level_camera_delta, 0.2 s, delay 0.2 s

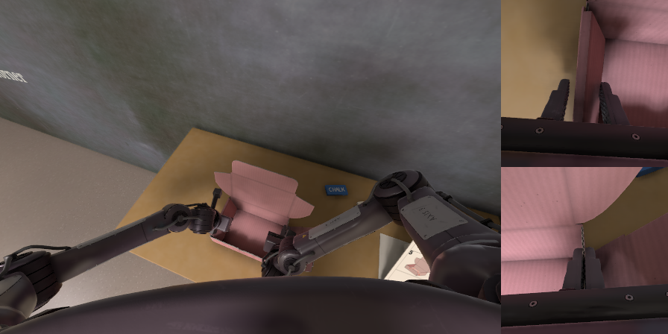R 129 738 237, 28 59 76, 94 0 -35, 2. L -103 761 283, 17 92 34, 93 -3 -37, 37. Base. Camera 802, 0 82 57, 100 0 0

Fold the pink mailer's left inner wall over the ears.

R500502501501500499498 L497509516508499501499 B500500500
